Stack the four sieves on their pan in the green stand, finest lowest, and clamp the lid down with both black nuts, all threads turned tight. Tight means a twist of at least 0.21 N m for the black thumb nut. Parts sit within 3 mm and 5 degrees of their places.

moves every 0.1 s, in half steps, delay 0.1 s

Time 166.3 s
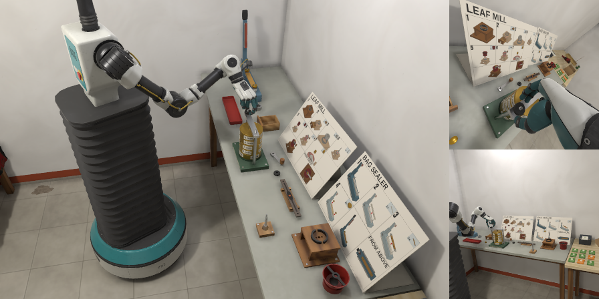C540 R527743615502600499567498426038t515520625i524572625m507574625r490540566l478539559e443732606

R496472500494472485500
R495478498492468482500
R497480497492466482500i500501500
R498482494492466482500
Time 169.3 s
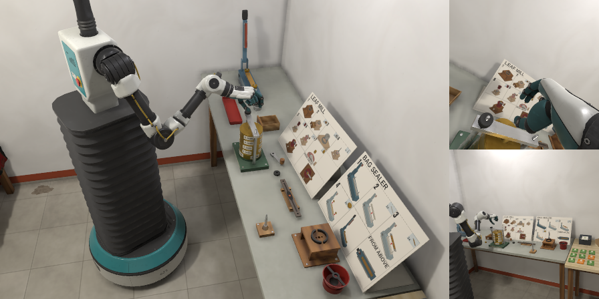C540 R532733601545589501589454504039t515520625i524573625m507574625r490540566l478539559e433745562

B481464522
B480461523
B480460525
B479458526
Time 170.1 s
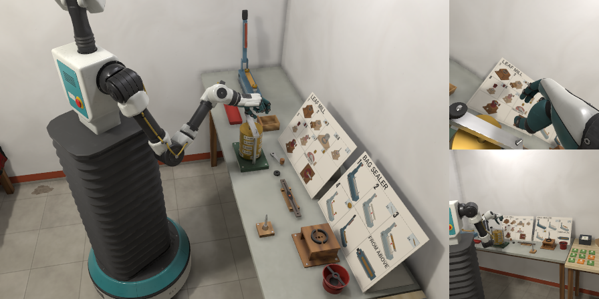C540 R539733588545589508588455516039t515520625i524573625m507574625r490540566l478539559e447745534

B478457527
B478458526
B479459525
B480460525
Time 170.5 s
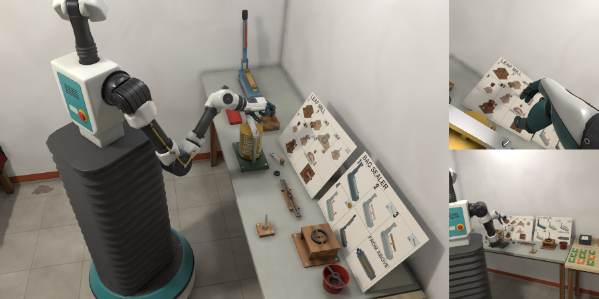C540 R543733581544589511586455523039t515520625i524573625m507574625r490540566l478539559e455745520

B481462523
R499498503 B482465522
B484468520
B485471518
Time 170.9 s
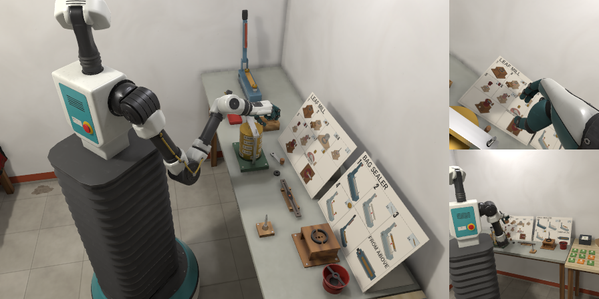C540 R548733575543589514584455529039t515520625i524573625m507574625r490540566l478539559e463745510

B486474516
B489478514
B491482511
B492486509
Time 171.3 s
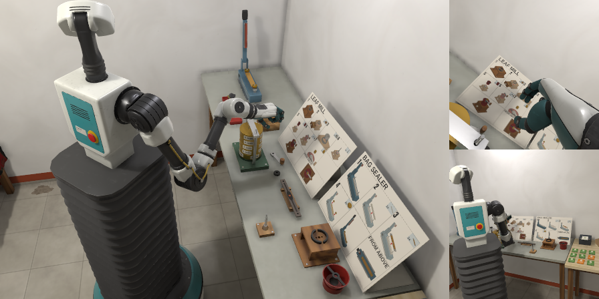C540 R551733572543589516583454532039t515520625i524573625m507574625r490540566l478539559e469745503

B494490506
B497493504
hold
hold
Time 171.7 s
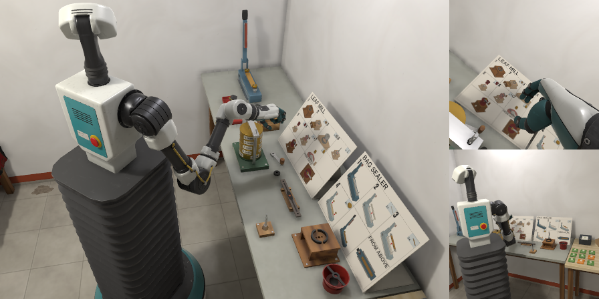C540 R552733570542589517582454534039t515520625i524573625m507574625r490540566l478539559e471745501

hold
hold
hold
R499506498498498501500
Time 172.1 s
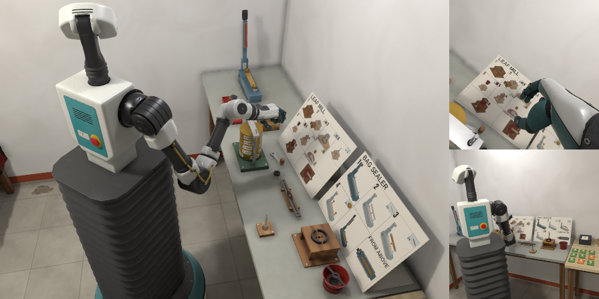C540 R552733571542589517582455534039t515520625i524573625m507574625r490540566l478539559e471745501

R501518497497494503500
R505538496493486505500
R507550495492478508500
R508562494490472511500
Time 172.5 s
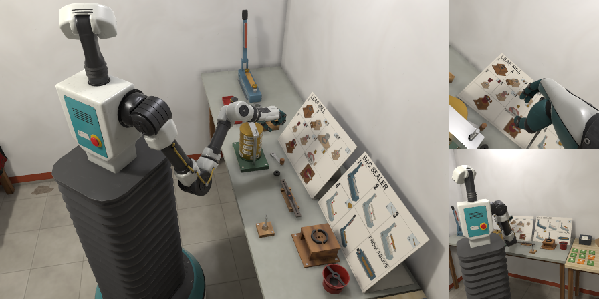C540 R553739570539591517581458540039t515520625i524573625m507574625r490540566l478539559e473744495

R510566493487468514500
R510566493485464515500
R510564493485464515500
R508562494487464514500
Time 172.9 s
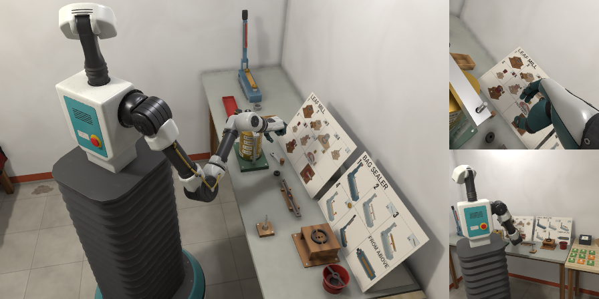C540 R555752569526595515573470561039t515520625i524573625m507574625r490540566l478539559e481741485

R508562494487464514500
R508562494487464514500
R509562496486464513500
R511566495484464513500
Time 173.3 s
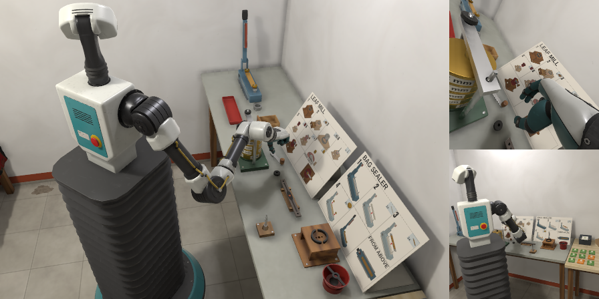C540 R556765567514598511559483579039t515520625i524573625m507574625r490540566l478539559e487737482

R510568498485464515500
R509566496487468514500
R509560496490474511500
R505544496493482505500
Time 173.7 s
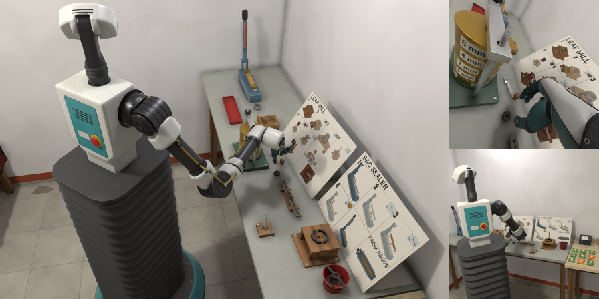C540 R558779566503600503540496592039t515520625i524573625m507574625r490540566l478539559e491735488

R501528497495490504500
R499512498498494501500
hold
hold
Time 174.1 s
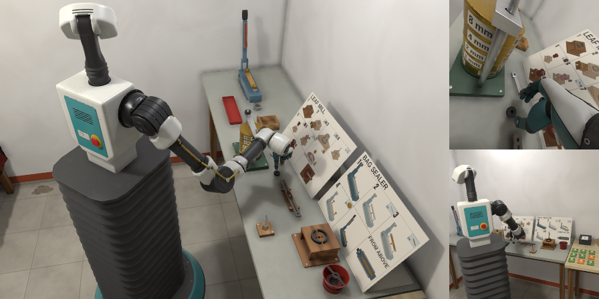C540 R559785566500600500533500594039t515520625i524573625m507574625r490540566l478539559e492734490

hold
R497506499
R497518499
R497532499
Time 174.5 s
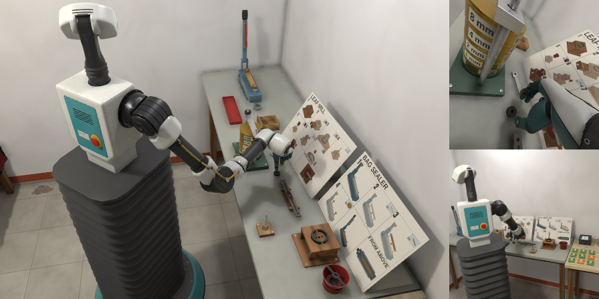C540 R559787565500600500533500594039t515520625i524573625m507574625r490540566l478539559e492735491

R498540501500502500500
R498544501
R498540501t500506500i500496500m500495500
R498530501
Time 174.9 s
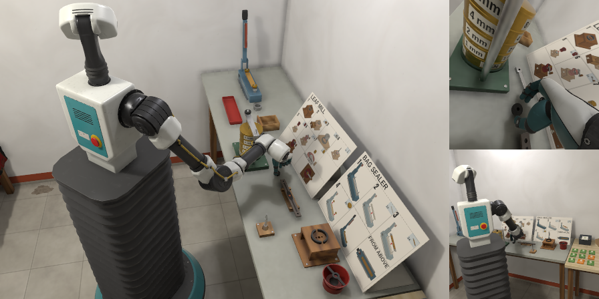C540 R559796566500600500534500594037t515521625i524573625m507573625r490540566l478539559e490736494

R497522499i500496500m500495500
R497510499t500505500i500496500m500495500
Rt500505500i500496500m500495500
R498496501t500505500i500496500m500495500
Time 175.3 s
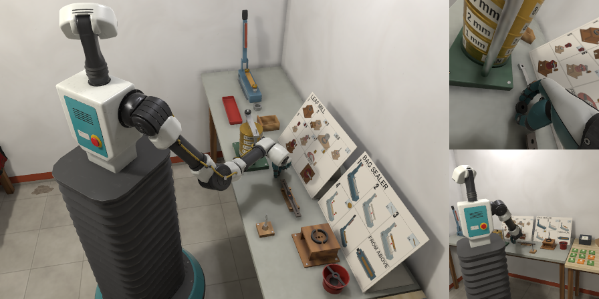C540 R559799565500600500534500594025t515527625i524567625m507566626r490540566l478539559e490736495

Rt500500499i500498500m500500499
Rt500505499m500497499
R497492499t501510497i499497499m499495498r500500498l501500498
R497484499t501514497i499496499m499494498r500500497
R497466499500498500500l501501497
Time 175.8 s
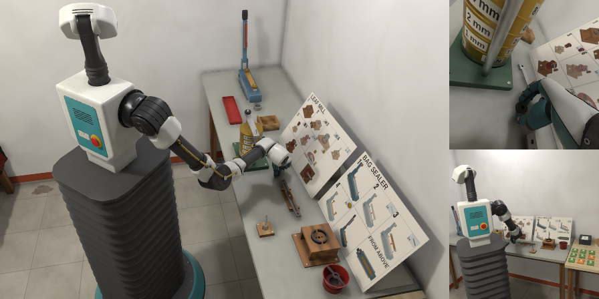C540 R559798565500600500534500594024t515528624i524567625m506566626r490540565l479539558e490736495

R497448499500494500500i499495499m500493498r500500497
R498424501500488500500t500511497r500500497l501500498
R498406501500478500500l500500498
R498392501500472500500r500500497l500500498
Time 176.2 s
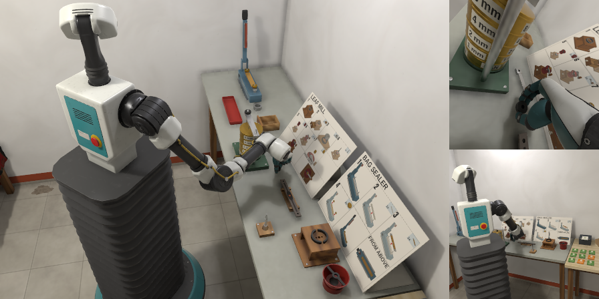C540 R559788566500600500529500596023t515529624i523567625m506566626r490540561l479540555e493733491

R498386501500470500500
R496388500498468501500r500501497l500501498
R493394503499464503500
R485402506501462502500
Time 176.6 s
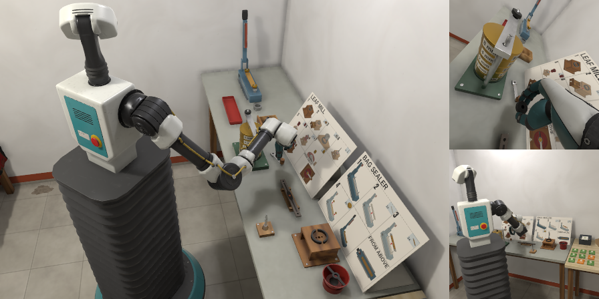C540 R559767566501600500508500600023t515529624i523567625m506566626r490541558l479540553e501726488

R477410512501462502500r500501498l500501498
R463418516500462500500
R449422524500460500500
R437430530500462500500r499501499
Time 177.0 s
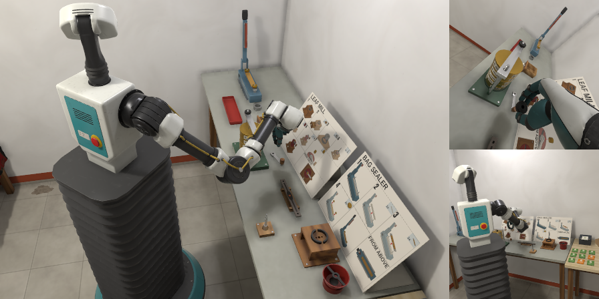C540 R554751568500600500482500598023t515529624i523567625m506566626r490542556l478542551e506721492

R424438537501466502500
R423448538499470503500
R429458533498476501500
R444468526500484500500
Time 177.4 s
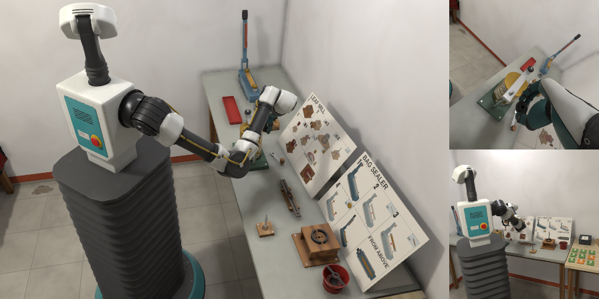C540 R540740575500600500461500592023t515529624i523567625m506566626r490542556l478542551e504723500

R461480517500492500500
R478488509501496502500
hold
hold
